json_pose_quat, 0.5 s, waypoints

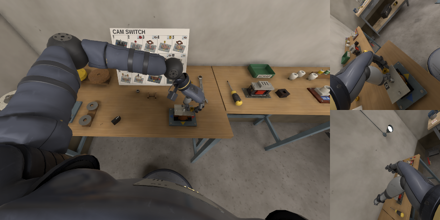R 357 -444 1327, 90 43 -4, 43 -90 0, 96, tips 15 -12 123, 21 106 124, 4 106 125, -13 107 122, -28 104 102. L 449 -29 941, 0 1 -100, -3 100 1, 13, tips 17 -34 123, 23 -61 124, 6 -63 125, -10 -42 56, -22 -42 51. Head 14 56. Camera 118 17 1394, 54 13 -83, 24 -97 0
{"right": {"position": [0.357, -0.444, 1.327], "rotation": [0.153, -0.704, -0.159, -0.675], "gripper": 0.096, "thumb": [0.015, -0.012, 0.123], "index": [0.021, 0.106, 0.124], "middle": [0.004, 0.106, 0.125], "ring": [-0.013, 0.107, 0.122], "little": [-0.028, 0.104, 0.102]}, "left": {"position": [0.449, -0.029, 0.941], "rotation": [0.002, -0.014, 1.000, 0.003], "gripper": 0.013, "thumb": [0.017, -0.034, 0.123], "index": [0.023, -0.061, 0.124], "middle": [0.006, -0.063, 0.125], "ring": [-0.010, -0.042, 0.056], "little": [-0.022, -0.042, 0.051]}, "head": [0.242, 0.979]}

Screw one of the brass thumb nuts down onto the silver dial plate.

{"right": {"position": [0.358, -0.444, 1.327], "rotation": [0.153, -0.704, -0.160, -0.675]}, "left": {"position": [0.452, -0.029, 0.942], "rotation": [0.002, 0.431, 0.902, 0.001], "gripper": 0.000, "thumb": [0.016, -0.057, 0.114], "index": [0.022, -0.053, 0.121], "middle": [0.006, -0.050, 0.119], "ring": [-0.011, -0.043, 0.056], "little": [-0.021, -0.041, 0.052]}, "head": [0.240, 0.978]}
